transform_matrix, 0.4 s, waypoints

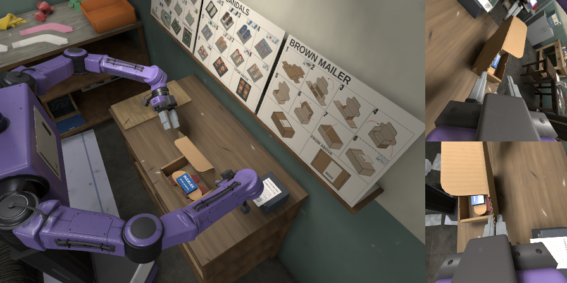R 607 -206 972, -15 60 -79, 97 23 -1, 6. L 525 91 1019, -1 -82 -57, -77 -36 53, 42. Base. Camera 375 -688 1884, 24 57 -78, 92 -40 -1
right matrix: -0.171 0.974 -0.148 0.607 0.770 0.225 0.597 -0.206 0.615 -0.012 -0.789 0.972; gripper: 0.006
left matrix: 0.637 -0.771 -0.014 0.525 -0.450 -0.357 -0.819 0.091 0.626 0.528 -0.574 1.019; gripper: 0.042
base: 0.000 0.000 0.000

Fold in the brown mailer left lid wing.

right matrix: -0.170 0.974 -0.149 0.607 0.772 0.226 0.595 -0.206 0.613 -0.013 -0.790 0.972; gripper: 0.000
left matrix: 0.199 -0.973 0.117 0.540 -0.757 -0.229 -0.612 0.087 0.622 0.033 -0.782 1.017; gripper: 0.045
